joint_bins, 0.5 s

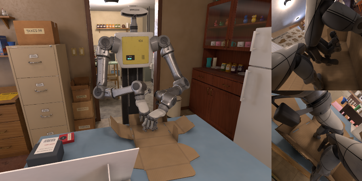R joints 20 12 -51 107 6 -92 48, 497 -18 28, -22 -4 -97, 96 17 -23, 33, tips 14 15 122, 17 82 123, 7 47 80, -11 44 71. L joints 25 22 -45 95 43 -42 -13, 599 -11 14, 15 -25 -96, -48 83 -29, 29, tips 15 -19 122, 17 -82 123, 6 -47 81, -11 -43 72. Torso joints 838. Base. Camera 1403 -227 542, -94 16 -31, 18 98 -2

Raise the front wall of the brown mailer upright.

138 128 128 106 145 136 128 41 129 131 128 128 128 128 128 128 128 128 128 128 129 128 128 128 128 127 128 99 128 127 128 128 128 128 128 128 128 128 128 128 128 128 128 128
